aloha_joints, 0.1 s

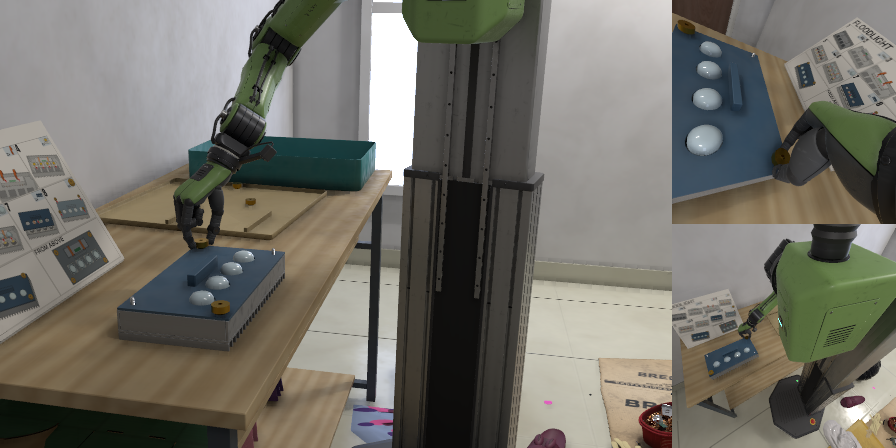R joints -43 49 114 -42 66, 283 -387 67, 1 -1 -100, 93 -38 1, 11, tips 13 29 125, 15 66 126, 7 45 69, -10 42 62. Torso joints 843. Base. Camera 1269 363 461, -86 -42 -28, -44 90 2
[-0.748, 0.863, 1.992, -0.733, 1.150, 0.12, 0.013, 0.029, 0.125, 0.015, 0.066, 0.126, 0.007, 0.045, 0.069, -0.010, 0.042, 0.062, 0.843, 0.000, 0.000, 0.000]

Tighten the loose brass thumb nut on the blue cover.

[-0.748, 0.862, 1.993, -0.734, 1.151, 0.18, 0.012, 0.025, 0.125, 0.015, 0.071, 0.126, 0.007, 0.045, 0.069, -0.010, 0.042, 0.061, 0.843, 0.000, 0.000, 0.000]
